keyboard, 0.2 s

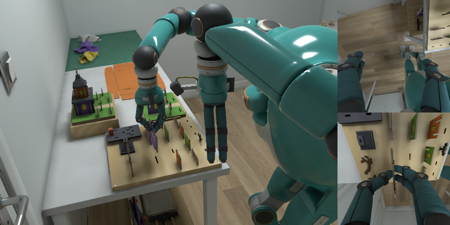R -92 512 850, -1 100 -1, 97 1 23, 0, tips 0 -9 145, 12 7 146, -12 7 146. L 68 359 548, 0 100 0, 1 0 100, 126, tips 0 75 145, 12 -74 147, -12 -74 147. Base. Camera 631, -4 48 88, 100 7 0

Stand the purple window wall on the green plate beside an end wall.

R> a5 r22 w32 l1
